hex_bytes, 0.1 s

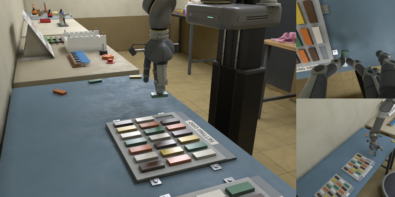R 38 331 944, 1 100 7, -17 -7 98, 1, tips 0 -13 176, 30 97 175, 0 11 178, -30 99 175. Base. Camera 419, 0 37 93, 100 0 0

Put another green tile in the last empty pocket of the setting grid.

8047178187F580C781FFF800800800800800800800800800800800800800800800
